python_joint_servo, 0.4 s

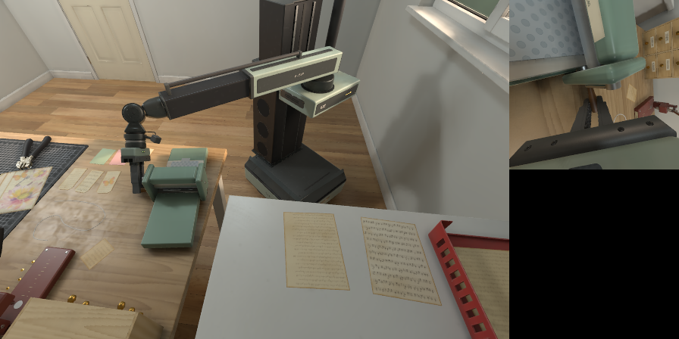R joints 99 302 39 -71 22, 64 -919 786, 53 -41 -74, 59 -44 67, 14. Torso joints 475. Camera 701 -901 1417, -54 42 -74, 62 79 -1
arm.servo_j([1.721, 0.302, 0.674, -1.236, 0.380])
arm.gripper.move(0.014)
torso.move(0.475)

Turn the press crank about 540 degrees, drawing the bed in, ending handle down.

arm.servo_j([1.722, 0.303, 0.684, -1.238, 0.379])
arm.gripper.move(0.022)
